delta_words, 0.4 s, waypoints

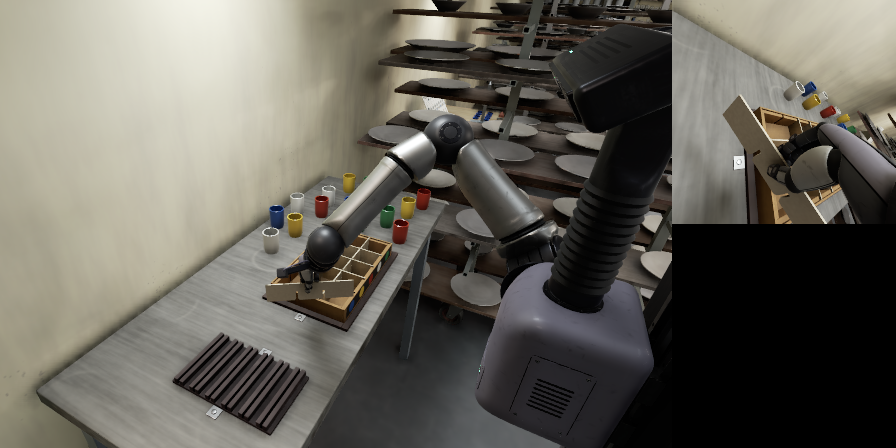R -44 581 706, 0 100 0, -28 0 96, 0, tips 14 35 104, 18 48 105, 4 45 102, -10 44 101. Base. Camera 696, 2 50 86, 100 -4 0

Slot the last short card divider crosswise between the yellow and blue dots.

R right 22 down 12 away 111 cw 30t500505498i500497499m500498499r500500500 B500500500
